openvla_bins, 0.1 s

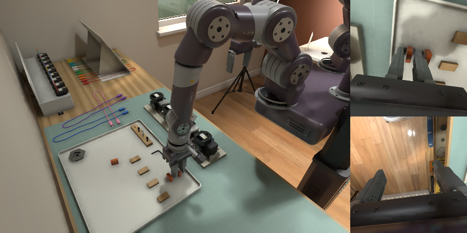R 280 -223 990, 0 79 62, -82 35 -45, 94. L 10 189 776, 0 78 62, -81 36 -46, 22. Base. Camera 657, 0 -79 -62

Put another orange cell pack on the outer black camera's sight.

128 128 128 128 128 128 255 128 128 128 128 128 128 0 128 128 128
